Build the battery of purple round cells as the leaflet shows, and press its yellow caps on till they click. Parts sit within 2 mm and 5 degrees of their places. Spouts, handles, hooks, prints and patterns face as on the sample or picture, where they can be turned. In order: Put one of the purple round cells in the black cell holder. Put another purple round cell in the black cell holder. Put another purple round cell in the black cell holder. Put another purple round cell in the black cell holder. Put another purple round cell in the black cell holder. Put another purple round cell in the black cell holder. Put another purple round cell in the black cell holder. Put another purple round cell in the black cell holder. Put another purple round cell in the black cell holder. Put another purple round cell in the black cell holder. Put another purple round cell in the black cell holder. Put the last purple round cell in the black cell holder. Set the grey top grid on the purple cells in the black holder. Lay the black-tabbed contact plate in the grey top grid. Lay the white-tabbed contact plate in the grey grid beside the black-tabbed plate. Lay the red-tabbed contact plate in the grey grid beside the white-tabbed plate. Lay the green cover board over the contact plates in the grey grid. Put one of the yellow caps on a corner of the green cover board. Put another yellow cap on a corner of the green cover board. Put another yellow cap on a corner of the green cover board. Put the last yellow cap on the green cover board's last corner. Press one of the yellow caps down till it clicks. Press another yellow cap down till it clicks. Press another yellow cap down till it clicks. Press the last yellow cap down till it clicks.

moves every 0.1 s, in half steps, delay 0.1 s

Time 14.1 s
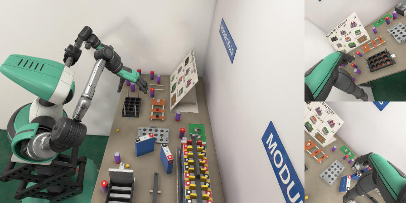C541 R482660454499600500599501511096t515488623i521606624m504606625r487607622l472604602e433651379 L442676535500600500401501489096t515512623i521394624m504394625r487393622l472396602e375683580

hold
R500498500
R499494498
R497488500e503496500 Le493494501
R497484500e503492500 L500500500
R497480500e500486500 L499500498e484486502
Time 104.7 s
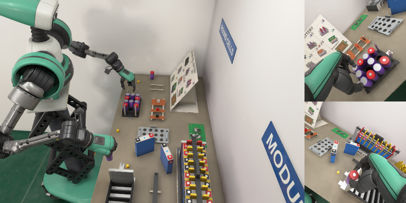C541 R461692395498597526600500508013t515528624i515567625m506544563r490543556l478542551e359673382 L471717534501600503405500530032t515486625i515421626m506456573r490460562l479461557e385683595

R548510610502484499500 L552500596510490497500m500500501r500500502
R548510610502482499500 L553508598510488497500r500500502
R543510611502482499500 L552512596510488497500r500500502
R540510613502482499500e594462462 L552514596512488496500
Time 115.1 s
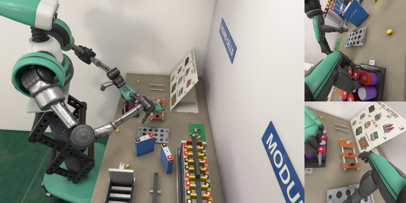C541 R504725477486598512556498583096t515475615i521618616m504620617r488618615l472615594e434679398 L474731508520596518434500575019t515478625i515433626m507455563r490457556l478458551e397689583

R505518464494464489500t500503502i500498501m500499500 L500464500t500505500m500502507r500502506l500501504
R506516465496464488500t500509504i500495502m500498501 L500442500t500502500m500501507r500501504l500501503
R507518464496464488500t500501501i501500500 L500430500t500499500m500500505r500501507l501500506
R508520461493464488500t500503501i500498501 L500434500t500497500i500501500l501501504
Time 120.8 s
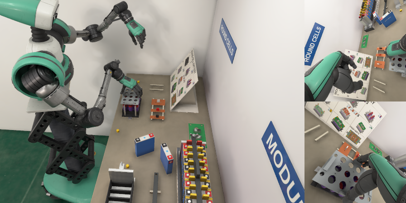C541 R474719520500600501600500493096t515485622i521607624m504605626r487601621l472600604e432694441 L486651551520596518434499575024t515480625i515426626m507456574r490460566l479461559e410656599

R499502498504500502500
R499504498508500501500
R499510498
R500514497
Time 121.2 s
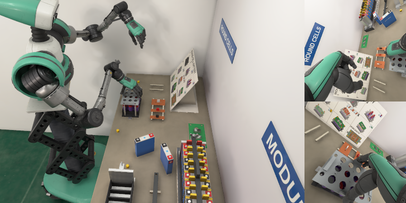C541 R474719520500600503600501493096t515485622i521607624m504605626r487601621l472600604e431694439 L486651551520596518434499575024t515480625i515426626m507456574r490460566l479461559e410656599

R502518499
R500516500
R498510501
hold
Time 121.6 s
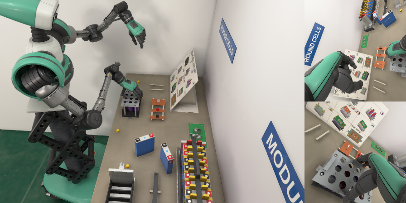C541 R474723520500600504600501493096t515485622i521607624m504605626r487601621l472600604e430695438 L486651551520596518434499575024t515480625i515426626m507456574r490460566l479461559e410656599

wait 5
R498498501
hold
hold
hold
R500500497501500502500
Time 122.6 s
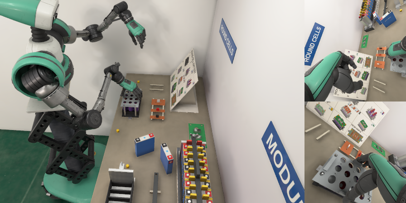C541 R474723520500600504600501493096t515485622i521607624m504605626r487601621l472600604e430695438 L486651551520596518434499575024t515480625i515426626m507456574r490460566l479461559e410656599

R500502497
R502508499500498503500
R500512500
R500512500500500500500
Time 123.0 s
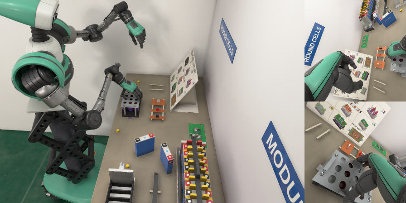C541 R474724520498600504600502494096t515485622i521607624m504605626r487601621l472600604e430695438 L486651551520596518434499575024t515480625i515426626m507456574r490460566l479461559e410656599

R500512500
R500508500
hold
hold
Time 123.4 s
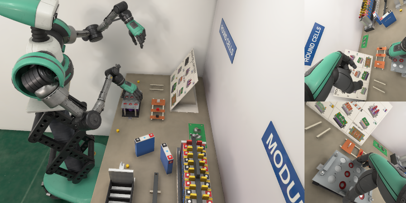C541 R474726520499600505600502494096t515485622i521607624m504605626r487601621l472600604e429696438 L486651551520596518434499575024t515480625i515426626m507456574r490460566l479461559e410656599

R500500500t501514504i499491503m500496501l501499501
R500502500t500505502i500497501m500499500l500500501
Rt500499500i500501500m500501500r500501500l500501500
R499500498i500501499m500502499r500502500l499503498
R499498498t500499499i500503498m500502499r500503500l500504498
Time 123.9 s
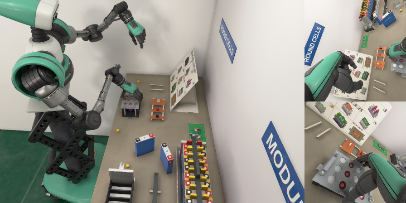C541 R474726520499600505600502494096t515483621i521609623m504606625r487602621l472600605e429696438 L486651551520596518434499575024t515480625i515426626m507456574r490460566l479461559e410656599

R500496500t500498499m500503498r500503500
R500494500t500495497i500506497m500505497r500507499l499509494
R500494500m500506496r500511495l500507495
R500488500m500505497
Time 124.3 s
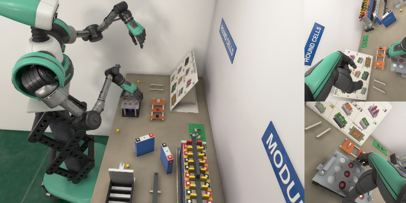C541 R474726520499600505600502494096t515479619i521613621m504611623r487608621l472606601e429696438 L486651551520596518434499575024t515480625i515426626m507456574r490460566l479461559e410656599

R500482500t500500499i500500499l501503498
R500476500t500501500
R500476500l500504497
R500484500t500501500l499504497
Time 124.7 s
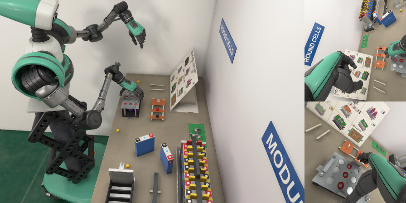C541 R474722520499600505600502494096t515479618i521614619m504614620r487615617l473609599e430695438 L486651551520596518434499575024t515480625i515426626m507456574r490460566l479461559e410656599

hold
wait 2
Ri499499501m500493501r500499501
Rt500503502i497497503m500467499r500482503l500493504
Rt500506504i495494504m501443481r501443491l502465509
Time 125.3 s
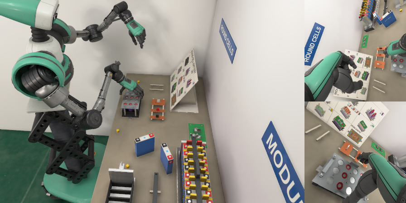C541 R474721520499600505600502494096t515480619i521614619m504613621r487615617l472611598e430695439 L486651551520596518434499575024t515480625i515426626m507456574r490460566l479461559e410656599

Rt500508504i495492503m502442461r502429461l506435490
Ri497494502m502464458r502451451l506439461
Rt500503501r502482461l505467456
Rr501498484l501493473
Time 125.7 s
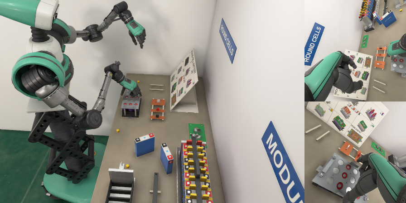C541 R474721520499600505600502494077t515486622i516607623m505550593r489547594l476556600e430695439 L486651551520596518434499575024t515480625i515426626m507456574r490460566l479461559e410656599

Rm500499496r501499495l500500490
Rr500500498
Rr500500498l500501497
hold
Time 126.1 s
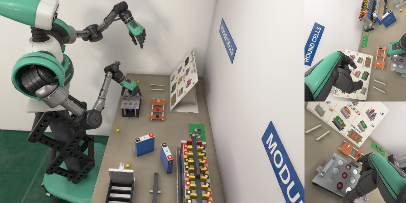C541 R474721520499600505600502494072t515488623i516606624m506544574r490540567l478539561e430695439 L486651551520596518434499575024t515480625i515426626m507456574r490460566l479461559e410656599

R500498500t500506502i499494502
R506486495t500512502i499486502e512492496
R519472488t500516501i500483501
R543478471t500511500i500488500
R570496456497500500500t500508499i500491499
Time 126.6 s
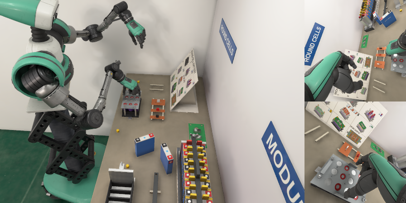C541 R475718519499600505600502494053t515499625i515592626m506543574r490540566l478539560e432694438 L486651551520596518434499575024t515480625i515426626m507456574r490460566l479461559e410656599

R585516446t500510500i500489500
R588526444497500500500t500513500i500488500
R587536442497500500500t500512500i500493500
R587540445496500498500t500509500i500495500
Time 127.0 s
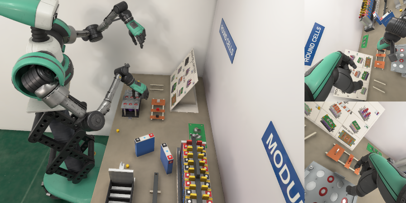C541 R491720509498600503600502494034t515512625i515579625m506543574r490540566l478539560e435691432 L486651551520596518434499575024t515480625i515426626m507456574r490460566l479461559e410656599

R583542448496500498500t500499500
R579540451t501503499i501491499m500500498r500500498l501500498
R564538458499500498500t500502500i500498500m500500501r499500500l501500500e512486486
R543534471t500505499i500497499m500501500r499500500
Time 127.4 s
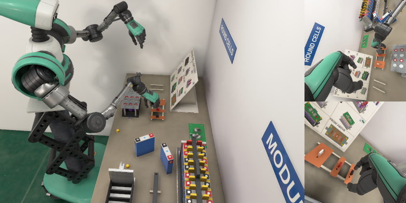C541 R508729499499600500600501494025t515518624i515573625m506543574r490540566l478539559e438689428 L486651551520596518434499575024t515480625i515426626m507456574r490460566l479461559e410656599

R522520486t499500500i499503500m500500501r500500501
Rt499500500
R500500500t500499501i500502501
hold
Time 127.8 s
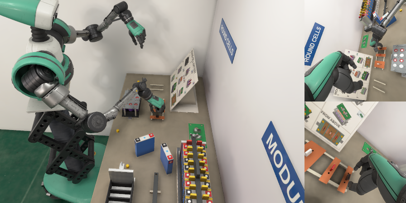C541 R514734495499600500600501494021t515521624i515572625m506544574r490540566l479539560e439688427 L486651551520596518434499575024t515480625i515426626m507456574r490460566l479461559e410656599

Rt500502500
R500512500t500506500i500495500
R500526500t500506500
R498536501499500498500t500505500i499495500
R500536503t500505500i500495500
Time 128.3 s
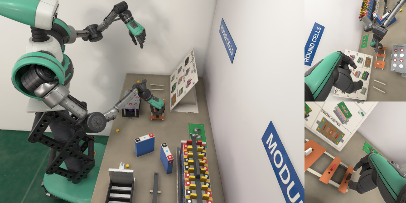C541 R514736495499600500600501494016t515525625i515570626m506543574r490540566l479539560e438688427 L486651551520596518434499575024t515480625i515426626m507456574r490460566l479461559e410656599

R500524503t500505500i500495500
R500510500t500505500i500494500
Rt500505500i500494500
Rt500505500i501494500
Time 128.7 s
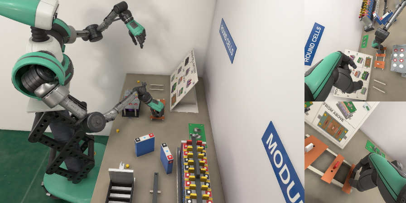C541 R514741495500600500600500494008t515531625i515564626m506543574r490540566l479539560e438689428 L486651551520596518434499575024t515480625i515426626m507456574r490460566l479461559e410656599

Rt500502499i500497499
Rt500507498i501493498m500500499r500500499l500500499
Rt501511496i502489496m500500497r500500497l500500497
Rt501512496i502489496l501500497
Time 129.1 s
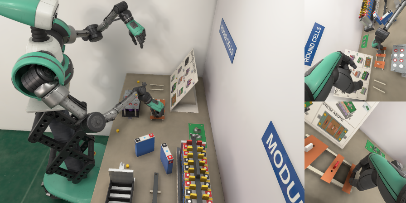C541 R514741495500600500600500494006t515532625i515562626m506543574r490540566l479539560e437689428 L486651551520596518434499575024t515480625i515426626m507456574r490460566l479461559e410656599

R500498500t501513496i502488496m500500497r500500497
R500482500m500500497r500500497l501501497
R498462501m500500497
R492438509m500500497r500500497l500500498
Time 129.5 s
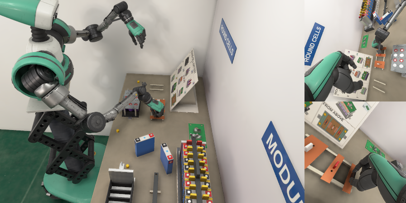C541 R514740495500600500600500494005t515533624i516561625m506544570r490540562l479540556e438689428 L486651551520596518434499575024t515480625i515426626m507456574r490460566l479461559e410656599

R481422518m500500497r500501497l500500498
R464416535e515490509
R450422549t502512497m500500497r500501497l500501498
R437438562
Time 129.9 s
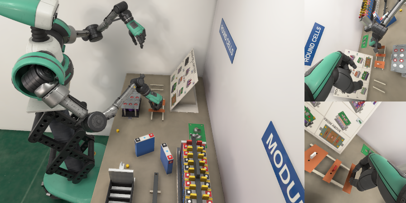C541 R511726498500600500600500494005t515533624i516561625m506544567r490541559l479540553e439687428 L486651551520596518434499575024t515480625i515426626m507456574r490460566l479461559e410656599

R429450568
R425462573t502513496m500501498r500501499l500501499
R424470575
R422480576
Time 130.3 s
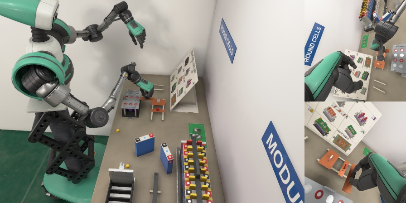C541 R497715511500600500600500494005t515533625i516561625m506544564r490541557l478541552e440688436 L486651551520596518434499575024t515480625i515426626m507456574r490460566l479461559e410656599

R421488574t501512496r499502499e490500559
R426504571
R434522564
R452538545
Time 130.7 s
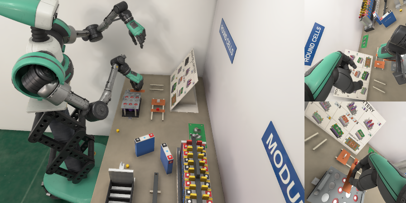C541 R483712525500600500600500494005t516533624i516561625m506545563r490543556l478542551e437689448 L486651551520596518434499575024t515480625i515426626m507456574r490460566l479461559e410656599

R473542524
R491530507
hold
hold
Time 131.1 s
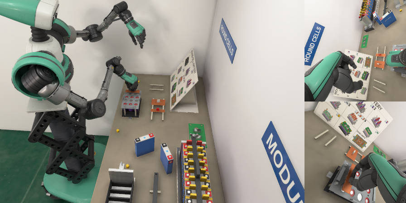C541 R474720533500600499600500494005t515533624i516561625m506545563r490543556l478542551e433691452 L486651551520596518434499575024t515480625i515426626m507456574r490460566l479461559e410656599

R500500500
hold
R499502498501502502500
R497502500503504500500
R497508500
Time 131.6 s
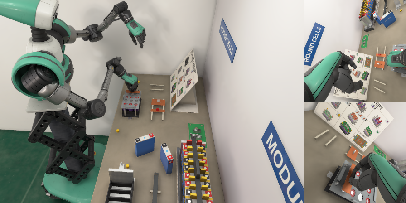C541 R475721533500600500600500494005t515533624i516561625m506545563r490543556l478542551e433691452 L486651551520596518434499575024t515480625i515426626m507456574r490460566l479461559e410656599

R497514500
R500518500
R500518500
R500512500
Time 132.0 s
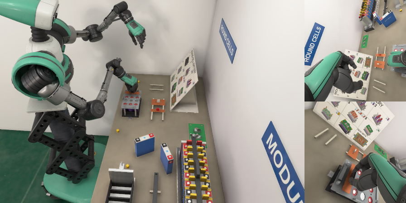C541 R474723533500600501600500492005t515533624i516561625m506545563r490543556l478542551e432692452 L486651551520596518434499575024t515480625i515426626m507456574r490460566l479461559e410656599

hold
hold
hold
R500500500t501507498i501493498
Rt500501500i500499500
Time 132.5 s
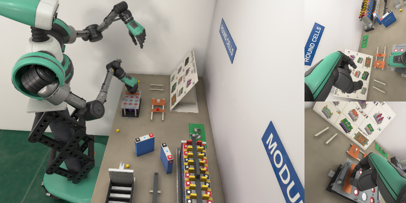C541 R474725533500600501600500492005t515533624i516561625m506545563r490543556l478542551e432692452 L486651551520596518434499575024t515480625i515426626m507456574r490460566l479461559e410656599

Rt500499500i500501500
Rt500499500i500501500
R500496500t500498500i500502500
Rt500498500i500502500
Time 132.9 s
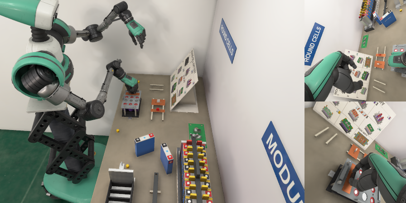C541 R474725533500600501600500492008t515531625i516563626m506545563r490543556l478542551e432692452 L486651551520596518434499575024t515480625i515426626m507456574r490460566l479461559e410656599

R500496500t500493500i500507500m500500502r500498502l500499502
R499494498t500491500i499508500m500497504r500499504l501498503
R500480500m500498508r500498507l501498506
R506466498m500499507l500500504
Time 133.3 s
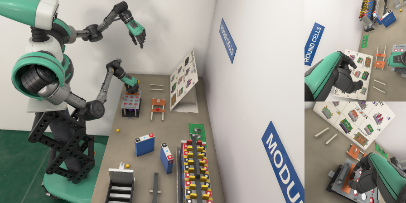C541 R474724533500600501600500492018t515523625i515571626m507543566r490542559l478540554e432692452 L486651551520596518434499575024t515480625i515426626m507456574r490460566l479461559e410656599

R534462499m500501506r500500504l500500503e525480506
R566470497m500500502r500500502l500500502
R592496494m500501502r500500502
R600520495e535466503
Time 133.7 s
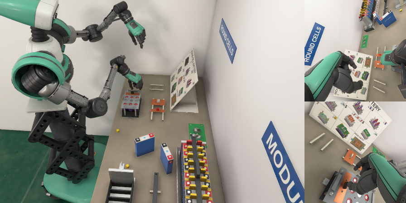C541 R483718532500600501600500492021t515521625i515573626m507543573r490541564l478540558e436689453 L486651551520596518434499575024t515480625i515426626m507456574r490460566l479461559e410656599

R602538494r500500502l501500501e539460505
R602542494499498498500m500500501r500499501e539456508
R596546493r500499501e540450512
R589546494500498500500l500499501e538444519
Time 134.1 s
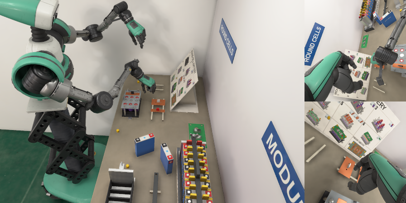C541 R504725531499600500600501493022t515521625i515573626m507543574r490540566l479540559e443681454 L486651551520596518434499575024t515480625i515426626m507456574r490460566l479461559e410656599

R570540496e527452522
R549532497e514468522
R523518497e506484511
R509506498
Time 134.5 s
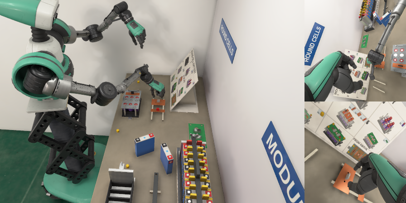C541 R517733531499600500600501493022t515521625i515573626m507543574r490540566l478539560e449671459 L486651551520596518434499575024t515480625i515426626m507456574r490460566l479461559e410656599

hold
L499500498
R498502501t500503500i500496500
R498516501t500506500i500493500
